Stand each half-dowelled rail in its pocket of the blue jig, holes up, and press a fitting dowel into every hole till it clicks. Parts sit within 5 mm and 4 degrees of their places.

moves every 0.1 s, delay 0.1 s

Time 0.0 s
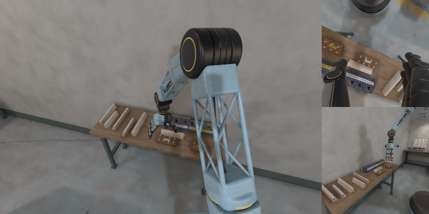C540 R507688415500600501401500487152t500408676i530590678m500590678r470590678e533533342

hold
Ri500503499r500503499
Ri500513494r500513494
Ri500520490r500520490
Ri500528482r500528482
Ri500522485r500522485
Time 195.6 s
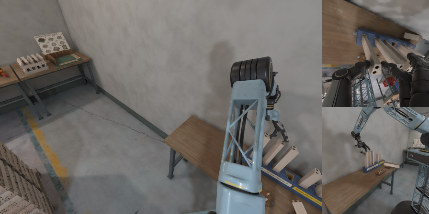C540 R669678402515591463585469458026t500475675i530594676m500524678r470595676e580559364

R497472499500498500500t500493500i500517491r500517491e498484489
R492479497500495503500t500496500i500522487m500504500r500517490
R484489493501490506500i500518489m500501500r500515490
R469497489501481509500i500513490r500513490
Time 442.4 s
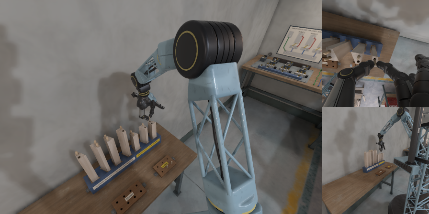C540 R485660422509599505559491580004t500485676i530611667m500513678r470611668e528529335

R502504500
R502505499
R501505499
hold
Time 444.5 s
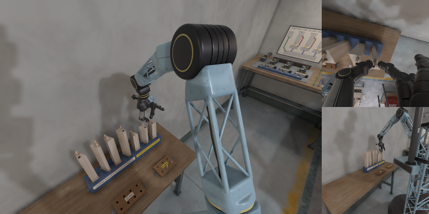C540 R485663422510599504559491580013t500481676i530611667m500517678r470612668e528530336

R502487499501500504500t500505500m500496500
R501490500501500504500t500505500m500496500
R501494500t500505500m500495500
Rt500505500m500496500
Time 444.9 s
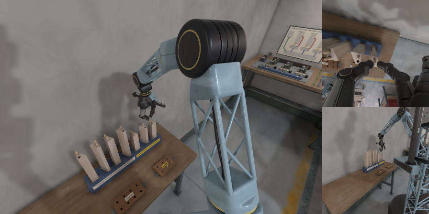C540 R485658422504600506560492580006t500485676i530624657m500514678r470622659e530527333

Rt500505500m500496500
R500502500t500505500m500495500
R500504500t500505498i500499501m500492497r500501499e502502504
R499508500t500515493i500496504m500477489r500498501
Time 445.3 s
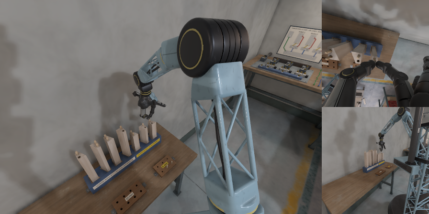C540 R485658422504600506560493580000t500489676i530624657m500510678r470623659e531528334

R500510500i500493506m500478489r500491508
R500512499t500508497i500492506m500488495r500489509
R501515499t500504499i500492506m500494498r500495504
R501517499i500493505m500494498r500501499
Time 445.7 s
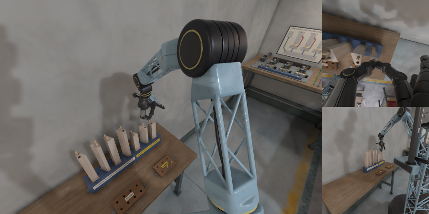C540 R485661422504600507560492580000t500491675i530617663m500508677r470613667e530529335

Ri500497503r500505496
R501516499i500500501r500505496
Ri500503498r500506495
hold
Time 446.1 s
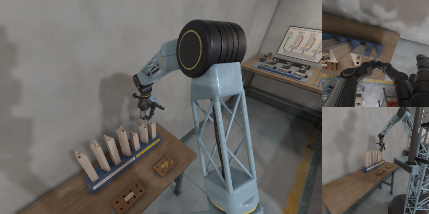C540 R484661422504600507560492580000t500492674i530614666m500509676r470614666e530529335

Ri500505496r500505496
hold
hold
R501515498
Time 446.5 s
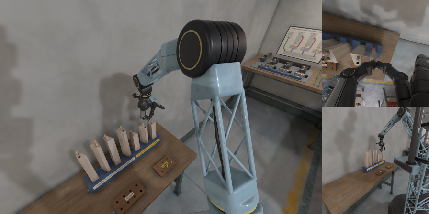C540 R484661422504600507560492580000t500492674i530618663m500509676r470619662e530529335

hold
R501515498
hold
R501515498
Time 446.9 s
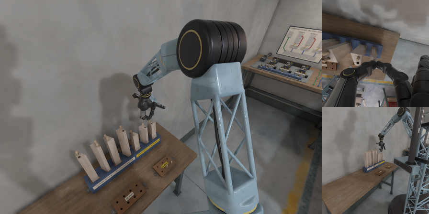C540 R485661422504600507560492580000t500492674i530620661m500509676r470620661e530528335

hold
hold
hold
hold
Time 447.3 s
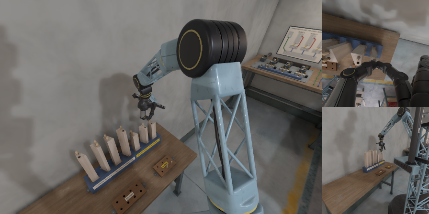C540 R484661422504600507560492580000t500492674i530620661m500509676r470620661e530528335

R501514498
R501510498
hold
hold
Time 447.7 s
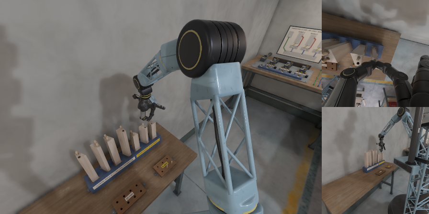C540 R485662421504600507560492580000t500492675i530620661m500509676r470620661e530529335

hold
R501501498
R502494497t500502499m500494499
R505492493499502500500t500501499m500498499
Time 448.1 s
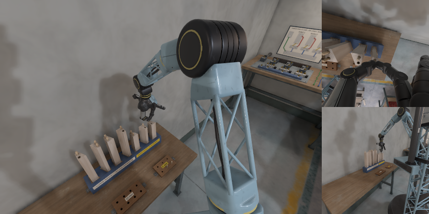C540 R485661420504600506560492580000t500491675i530620661m500508677r470620661e531528334

R509493486500504500500t500496500i500502499m500503500r500502499
R517502474500507500500t500493500i500503497m500507500r500503497
R522512463500510500500t500489500m500510500r500504497
R525529456499513500500i500503497
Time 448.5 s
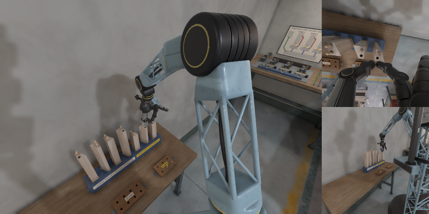C540 R491662411505600506567493574005t500485675i530620661m500514677r470621661e533523327

R525542455499514500500i500505496m500505501r500504496
R525551455500514499500
R525553454500514499500e494503504
R524554453500515500500
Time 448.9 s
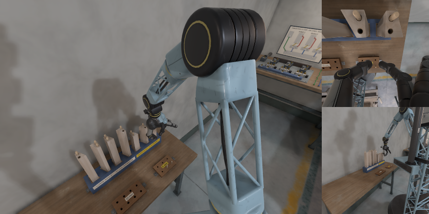C540 R500678395506600505579492561017t500479675i530624658m500519678r470624657e532522325

R525555455500515500500
R523552457500513499500
R520547461500511499500
R515536471500508500500
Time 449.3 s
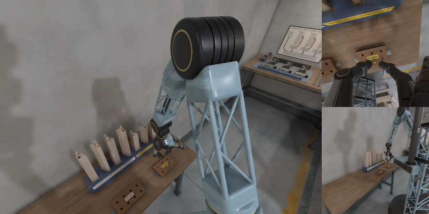C540 R509700377507600503589492544017t500479675i530625657m500519678r470625657e526526330

R510525482
R505513492
R503507497500500499500
R501503499
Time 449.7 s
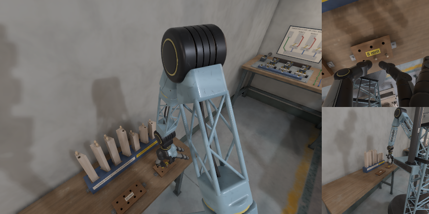C540 R513710370507600503592493539017t500479675i530625657m500519678r470625657e520531335

hold
hold
hold
R500506502
R500513504500501501500
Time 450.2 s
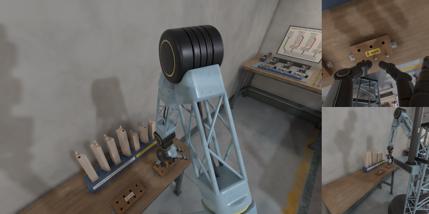C540 R513710370507600503592492539017t500479675i530625657m500519678r470625657e519532336

R500516504
R501514502
R500509501
R500505500
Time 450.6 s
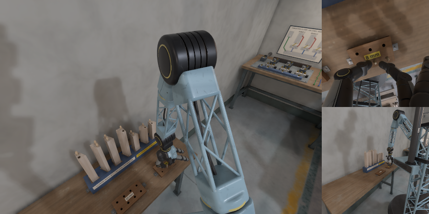C540 R513716371506600503592493539017t500479675i530625657m500519678r470625657e517536341

hold
hold
hold
R501500501t500501501m500498500
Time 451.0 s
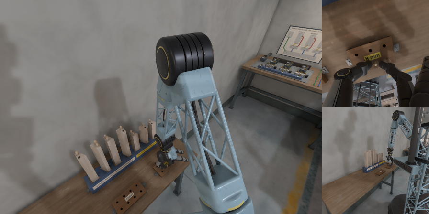C540 R513717371506600503592493539017t500479675i530625657m500519678r470625657e517536341

R502500501t500501500i500499501m500496499r500499501
Rt500502499i500496504m500495498r500495505
Rt500503499i500494505m500495498r500493506
Ri500494505r500493506
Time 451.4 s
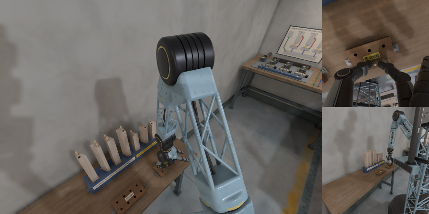C540 R514717372506600503592493539011t500481675i530622660m500515677r470621660e518536341

Ri500496503
Rt500501501i500507494m500501502r500506495
Rt500503501m500499502r500507494
Rm500498501
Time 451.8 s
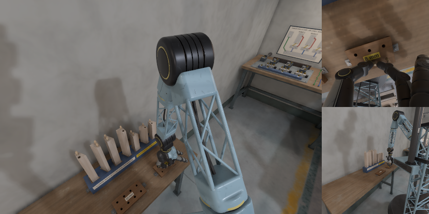C540 R514717372506600503592493539009t500482675i530620661m500514678r470622659e517536341

Rt500504500m500495500
Rt500499500m500495500
Rt500501499m500498499
Rt500503499i500498502m500496498r500495504
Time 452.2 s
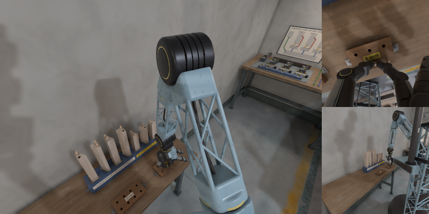C540 R514717372506600503592493539005t500483676i530624657m500512679r470624657e518536341

Ri500495504r500493506
Rt500505499i500494505m500496498r500493506
Rt500504499i500495504r500492506
Ri500495504
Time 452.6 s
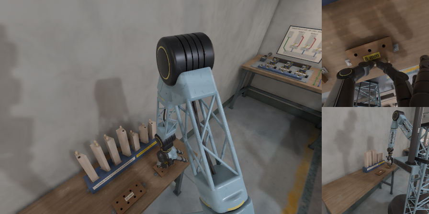C540 R514717372506600503592493539004t500484676i530619662m500512678r470617663e518536341

Ri500495504m500495498
Rr500496502
hold
hold
R500499501
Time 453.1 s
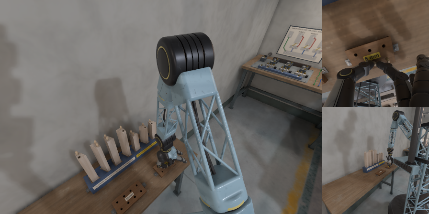C540 R514717372506600503592493539004t500484676i530614666m500512678r470610667e518536341

R500496501
R500492500
R501488500
R500481500
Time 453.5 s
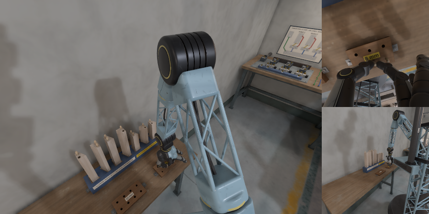C540 R514714372506600503592493539004t500484676i530614666m500512678r470610667e519534339

R497473503500499500500
R490465509500497500500e517480478
R483460517500495500500e518481478
R476453526500493500500e517482477
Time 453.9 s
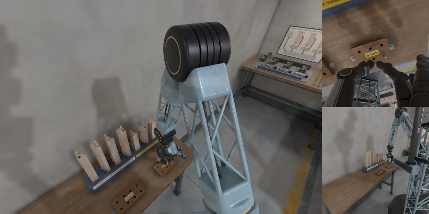C540 R512705373506600503591493540004t500484676i530614666m500512678r470610667e523529332

R470448530499491500500e514485478
R467445533499490500500e512488481
R467446534499490500500e508491486
R467446534500490500500e505494490
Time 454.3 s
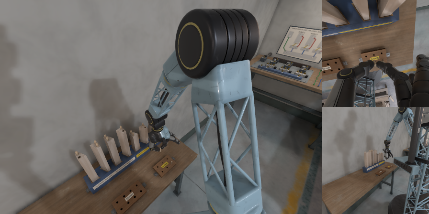C540 R499681386506600504585493552004t500484676i530614666m500512678r470610667e530521321

R466447535500491500500
R465452536500491500500
R464459537499491500500
R469473532499492500500
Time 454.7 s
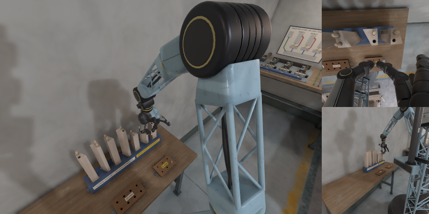C540 R487663398506600505579492561004t500484676i530614666m500512678r470610667e530520320

R477487525500494500500
R489501513
R497508504
R502508499
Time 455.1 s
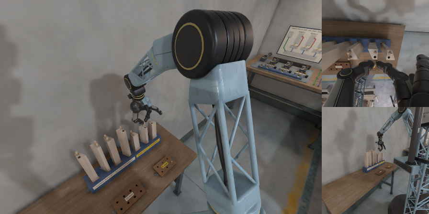C540 R478656408506600505573492568004t500484676i530614666m500512678r470610667e527524325

R502505498
hold
R501502499
hold
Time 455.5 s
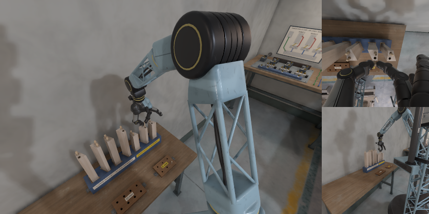C540 R478658408506600505573492568004t500484676i530614666m500512678r470610667e527524326

hold
hold
R501499500504500504500
R502498501507500506500
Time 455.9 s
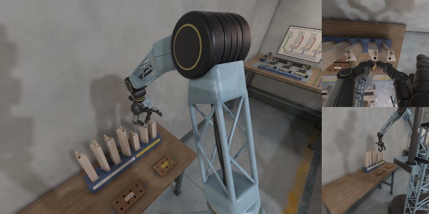C540 R478658408506600505573492568004t500484676i530614666m500512678r470610667e527524326

R503498500506500505500
R502500500
hold
R501501500
